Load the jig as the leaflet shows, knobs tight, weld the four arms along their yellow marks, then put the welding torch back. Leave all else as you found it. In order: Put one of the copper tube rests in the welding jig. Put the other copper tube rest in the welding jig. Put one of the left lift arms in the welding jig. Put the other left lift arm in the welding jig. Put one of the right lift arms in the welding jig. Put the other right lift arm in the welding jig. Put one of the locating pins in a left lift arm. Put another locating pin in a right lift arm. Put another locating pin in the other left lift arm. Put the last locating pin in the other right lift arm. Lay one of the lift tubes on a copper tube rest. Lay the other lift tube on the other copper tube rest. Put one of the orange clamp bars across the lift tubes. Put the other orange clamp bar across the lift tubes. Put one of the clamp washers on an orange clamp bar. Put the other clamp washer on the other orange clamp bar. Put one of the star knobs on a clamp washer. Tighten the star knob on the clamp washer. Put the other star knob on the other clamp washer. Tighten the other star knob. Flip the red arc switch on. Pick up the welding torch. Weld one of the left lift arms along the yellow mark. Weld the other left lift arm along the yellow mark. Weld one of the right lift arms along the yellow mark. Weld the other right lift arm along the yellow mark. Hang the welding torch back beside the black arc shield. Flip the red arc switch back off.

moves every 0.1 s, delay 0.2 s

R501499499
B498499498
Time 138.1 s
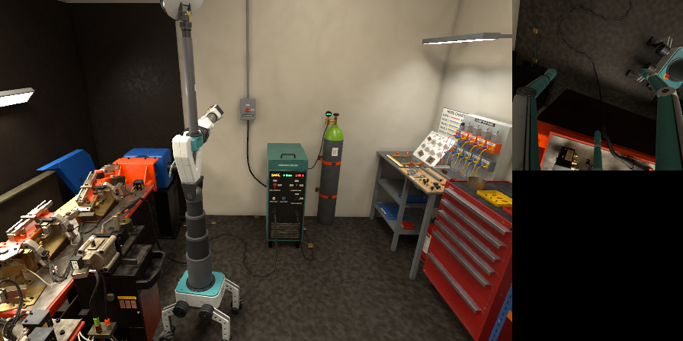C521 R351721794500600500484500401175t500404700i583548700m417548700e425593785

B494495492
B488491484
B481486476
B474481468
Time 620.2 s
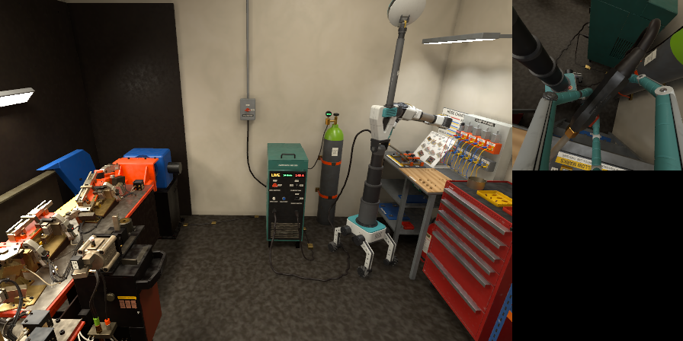C521 R792677917445583497516514598080t500483700i561531701m452524700e893623854

R500502498t498533487
R500504498t498533487
R500504498t498533487
R500502499t498533487
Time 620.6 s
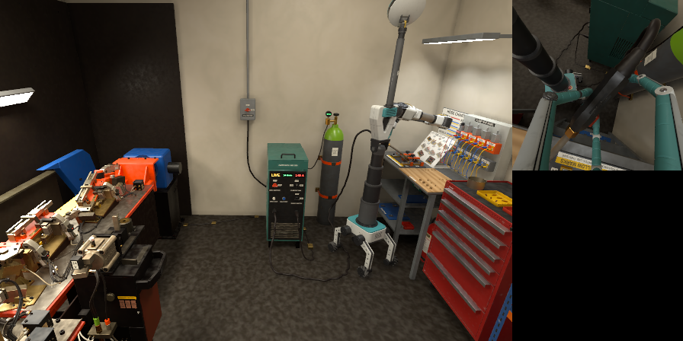C521 R792678916445583497516514598080t500483700i561531701m452524700e893623854

R500500499t498533487
R500499499t498533487
Rt498533487
Rt498533487
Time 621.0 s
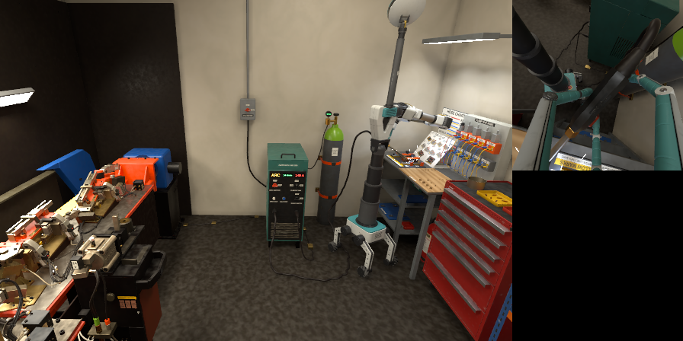C521 R792680916444583498516514598080t500483700i561531701m452524700e893623853

Rt498533487
Rt498533487
Rt498533487
R499495499t498533487
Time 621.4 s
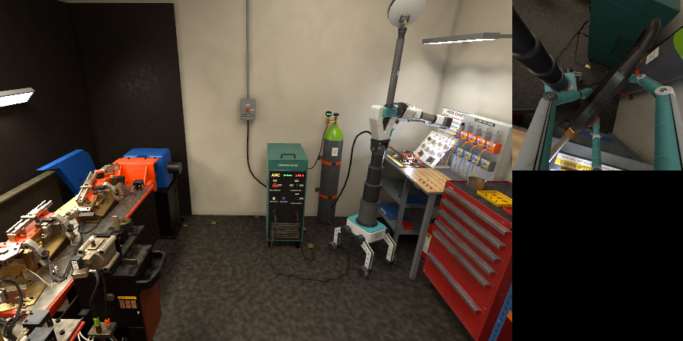C521 R792681916445583497516513598080t500483700i561531701m452524700e893623853

R499494499t498533487
R499493500t498533487
R499493500t498533487i491483500e499504497
R500494501t498533487
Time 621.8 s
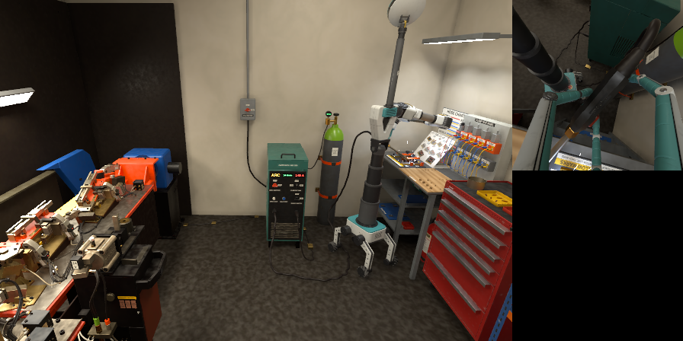C521 R792680916445583497516513598080t500483700i561531701m452524700e893623854

R500495501t498533487
Rt498533487
R499495501t498533487
Rt498533487
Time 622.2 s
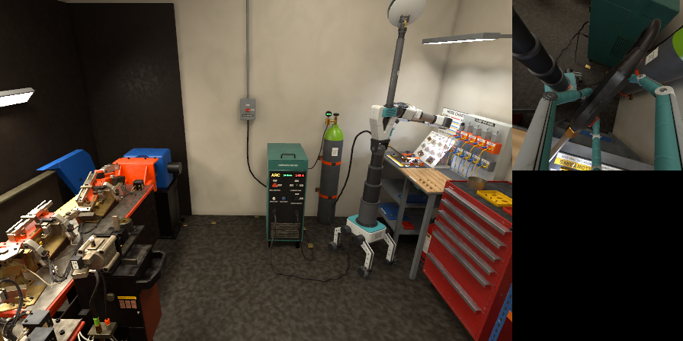C521 R792680917445583497516514598080t500483700i561531701m452524700e893624854

R499495501t498533487
Rt498533487
R500496501t498533487
R500496501t498532487
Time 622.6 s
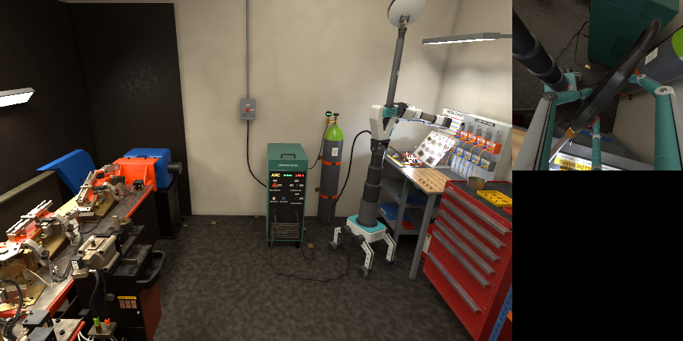C521 R792680917445583497516514598080t500483700i561531701m452524700e893624854

Rt498533487
R499495501t498533487
Rt498533487
R499495501t498533487
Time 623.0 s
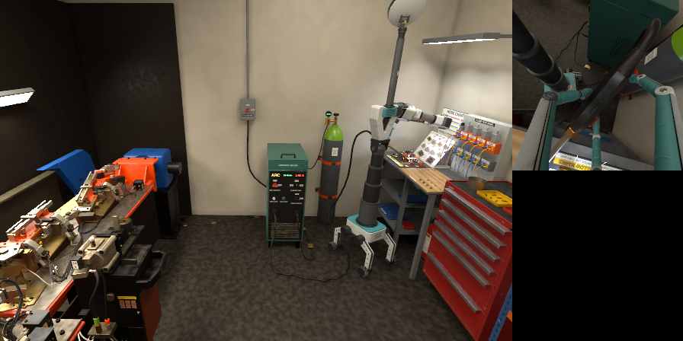C521 R792680918445583497516514598080t500483700i561531701m452524700e893624855

R500496501t498532487
Rt498533487
R500496500t498533487
R499496500t498533487
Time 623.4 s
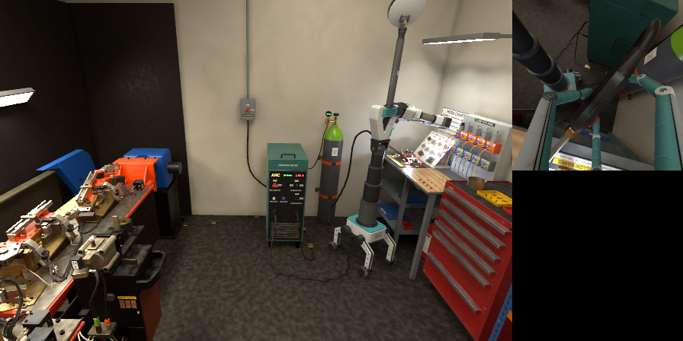C521 R792680919445583497516514598080t500483700i561531701m452524700e893623856

R499495501t498532487
Rt498532487
R500495501t498533487
Rt498533487
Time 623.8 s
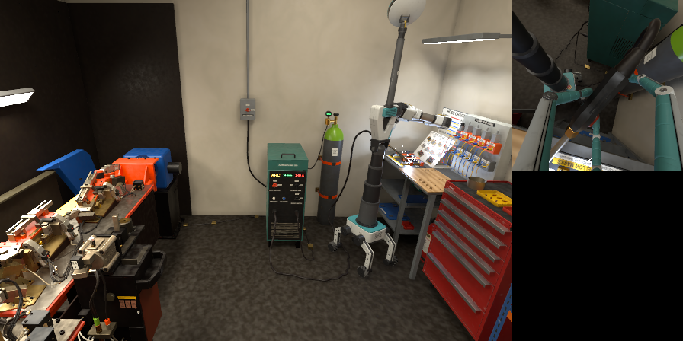C521 R792680919445583497516514598080t500483700i561531701m452524700e893623856

R500496500t498533487
R499496500t498532487
R499496501t498532487
Rt498533487
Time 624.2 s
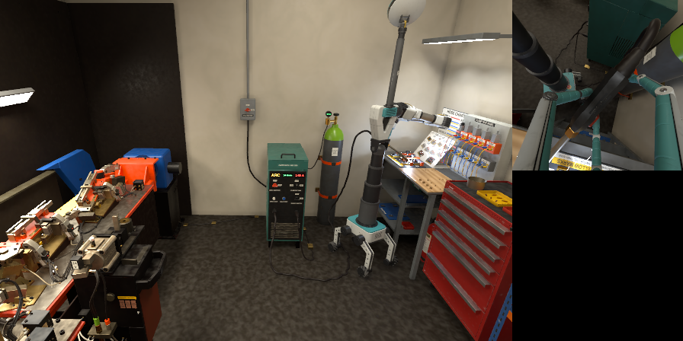C521 R792680920445583497516514598080t500483700i561531701m452524700e893623857

R500495501t498533487
Rt498532487
R500495501t498532487
Rt498533487
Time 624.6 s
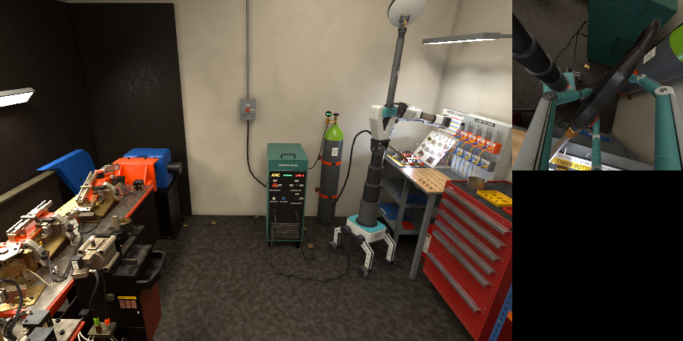C521 R792680920445583497516514598080t500483700i561531701m452524700e893623857

Rt498533487
R499496500t498532487
R500496501t498532487
Rt498533487
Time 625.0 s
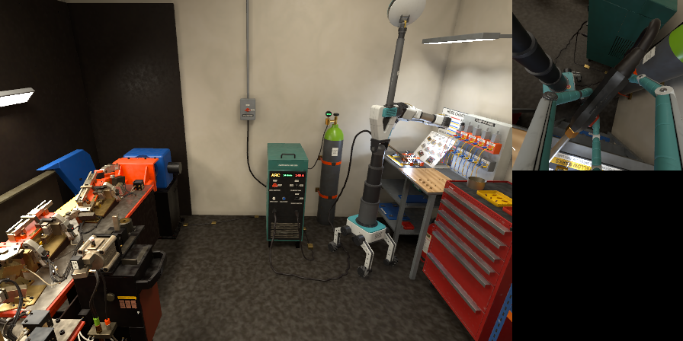C521 R792680921445583497516514598080t500483700i561531701m452524700e893623858

R500496501t498533487
Rt498532487
R499495500t498532487
R499495500t498533487
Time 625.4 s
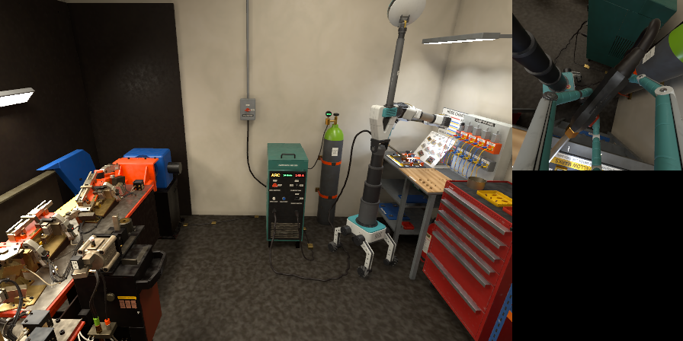C521 R793680921445583497516514598080t500483700i561531701m452524700e893623859

R499495501t498533487
Rt498532487
R500495501t498532487
Rt498532487
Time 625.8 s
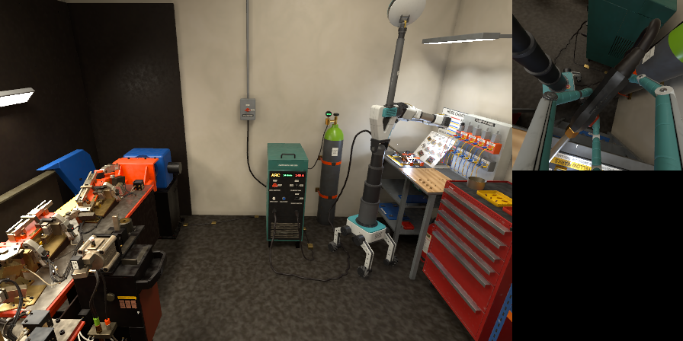C521 R792680922445583497516514598080t500483700i561531701m452524700e893623859

R500495501t498533487
Rt498533487
Rt498532487
R499496499t498532487
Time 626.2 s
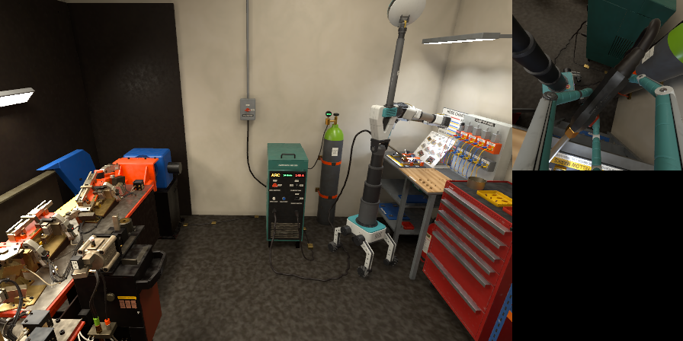C521 R793680922445583497516514598080t500483700i561531701m452524700e894623860

Rt498532487
Rt498533487
Rt498533487
Rt498532487
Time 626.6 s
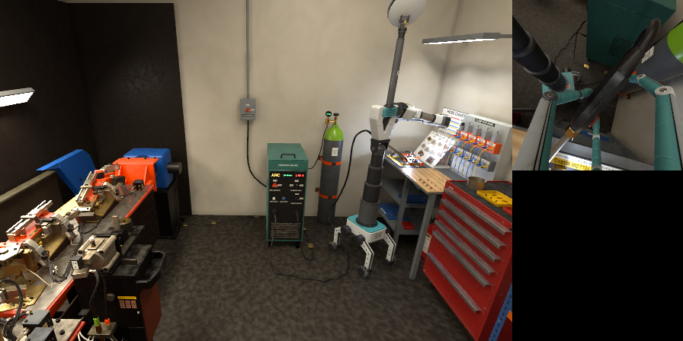C521 R792680923445583497516514598080t500483700i561531701m452524700e894623860

R496493497t498532487
R491488494t498532487e499501503
R488484494t498532487e500501505
R490481495t498532487
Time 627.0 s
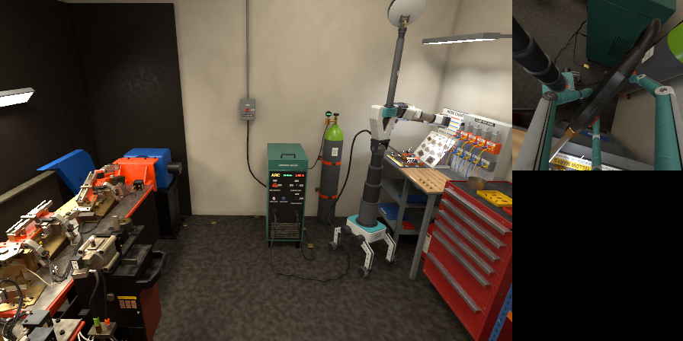C521 R792680922445583497516514598080t500483700i561531701m452524700e894622861

R493477497t498533487
R496472498t498533487
R508472496t498532487
R525477494500501500500t498532487e496508468
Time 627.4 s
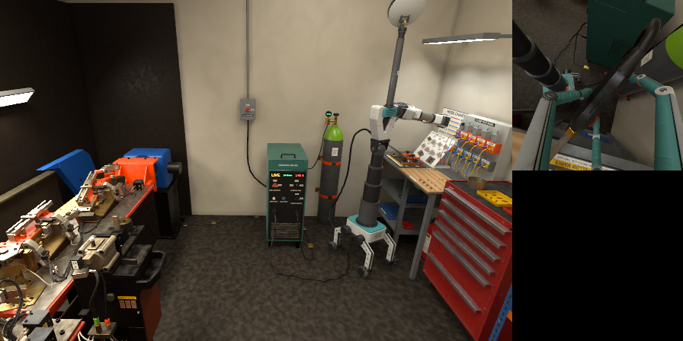C521 R789675921445583497516514598080t500483700i561531701m452524700e894622863

R540485490t498532487e494513447
R550490488500502500500t498533487e490513441
R552494488500502499500t498532487i491484500
R550497490500502499500t498532487
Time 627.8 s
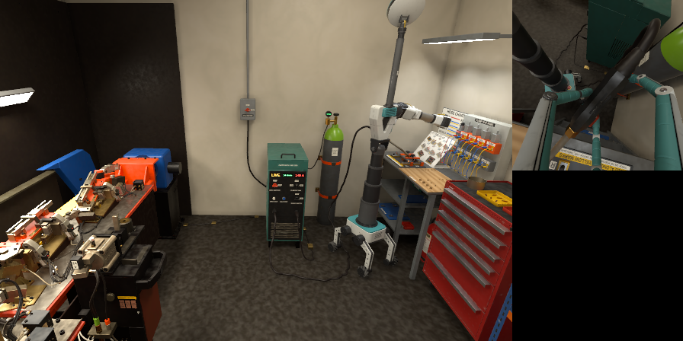C521 R797669920444583498517513598080t500483700i561531701m452524700e892625851

R542505494t498532487
R532513498500501499500t498532487
R521517501t498532487e495505487
R513516502t498532487
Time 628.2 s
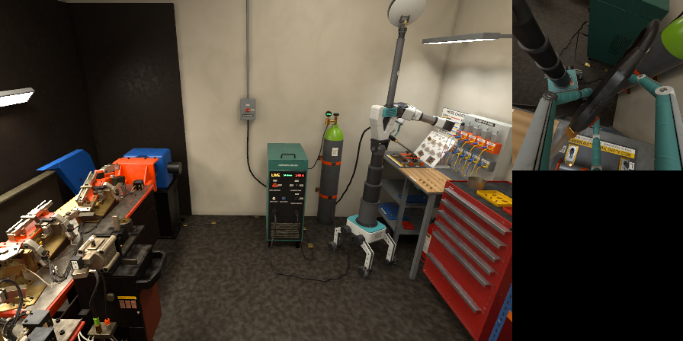C521 R812670917444583499518513597080t500483700i561531701m452524700e889626837

R507511502t498532487
R504506501t498532487i491483500
Rt498532487
R500498500t498532487
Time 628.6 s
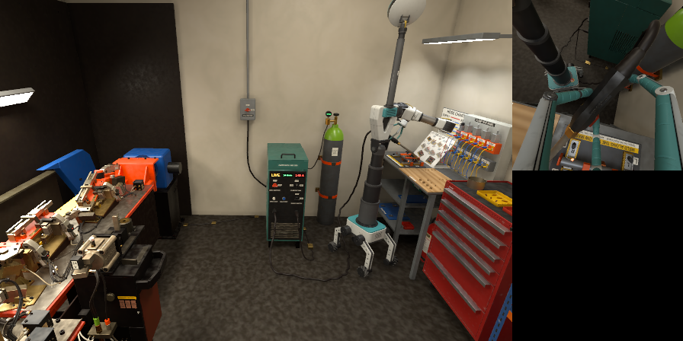C521 R817676918444583499519514597080t500483700i561531701m452524700e888627835

Rt498532487
Rt498532487
Rt498532487
Rt498532487
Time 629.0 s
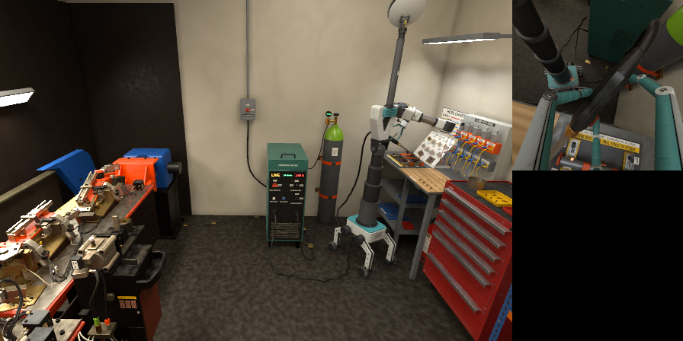C521 R817677918444583499519513597080t500483700i561531701m452524700e888627835

Rt498532487
Rt498532487
Rt498532487
Rt498532487
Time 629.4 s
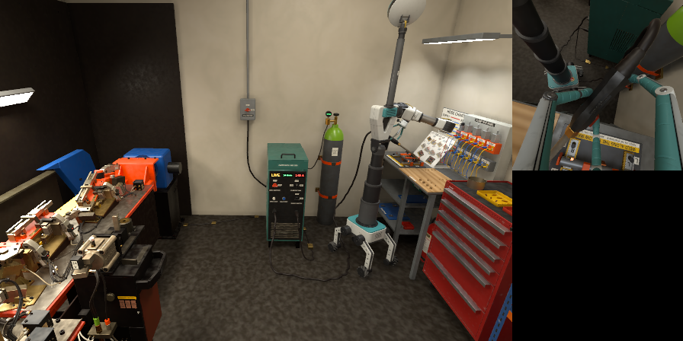C521 R817677918444583499519513597080t500483700i561531701m452524700e888627835

Rt498532487
Rt498532487
Rt498532487
Rt498532487
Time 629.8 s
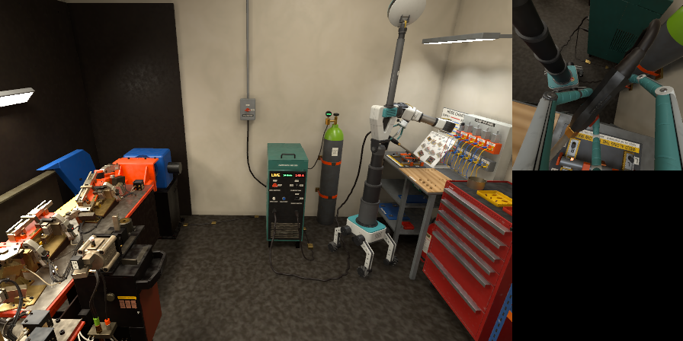C521 R817677918444583499519513597080t500483700i561531701m452524700e888627835

Rt498532487
Rt498532487
Rt498532487
Rt498532487
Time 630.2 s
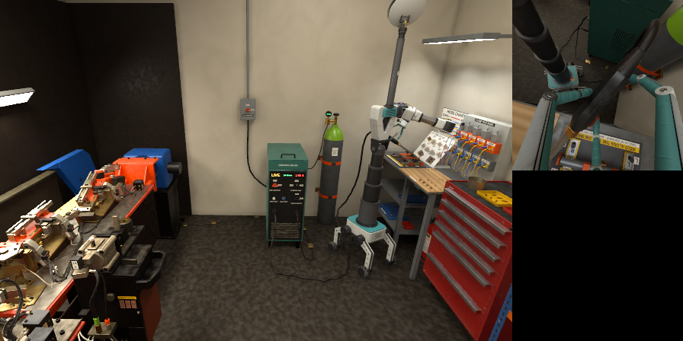C521 R817677918444583499519513597080t500483700i561531701m452524700e888627835

Rt498532487
Rt498532487
Rt498532487
Rt498532487
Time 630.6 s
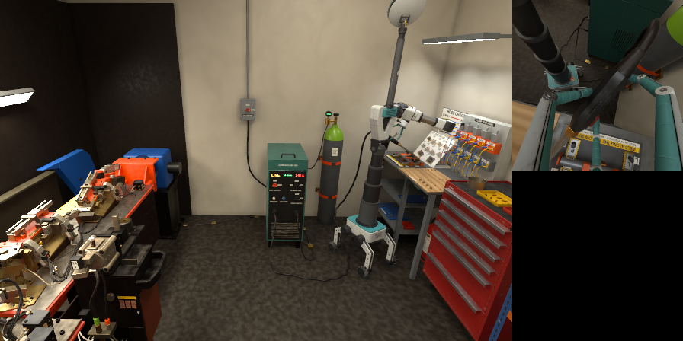C521 R817677918444583499519513597080t500483700i561531701m452524700e888627835

Rt498532487
Rt498532487
Rt498532487
Rt498532487
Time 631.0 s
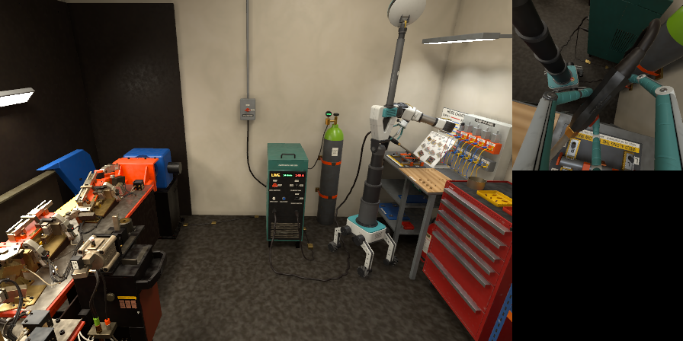C521 R817677918444583499519513597080t500483700i561531701m452524700e888627835

R500496499t498532487
R500498500t498532487
R501501502t498532487
R501503502t498532487
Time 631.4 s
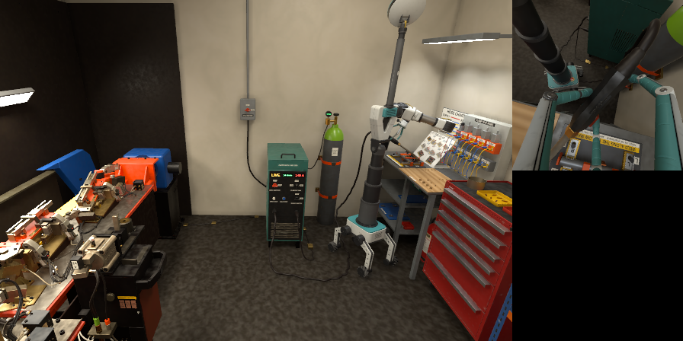C521 R817677918444583499519513597080t500483700i561531701m452524700e888627835

R501503502t498533487
R500501500t498532487
R500500499t498532487
R499498499t498532487
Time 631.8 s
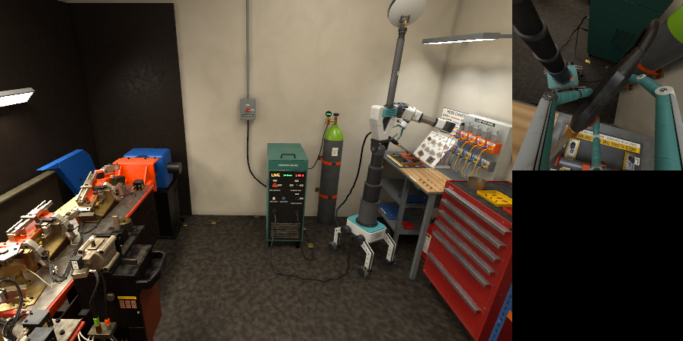C521 R818679919444583499519514597080t500483700i561531701m452524700e888628835

Rt498532487
Rt498532487
Rt498533487
Rt498533487
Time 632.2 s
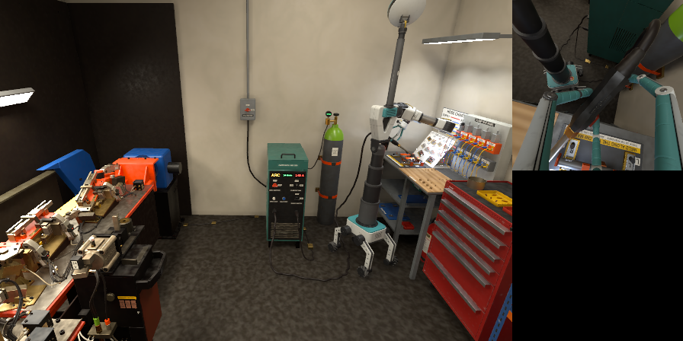C521 R818680919444583499519513597080t500483700i561531701m452524700e888628835

Rt498532487
Rt498532487
R499493500t498532487
Rt498532487
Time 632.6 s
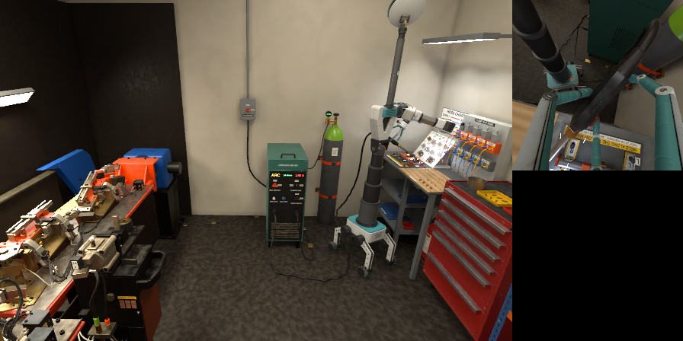C521 R818680919445583499519513597080t500483700i561531701m452524700e888628835

R500493501t498533487
R500494501t498532487
Rt498532487
R499495501t498532487
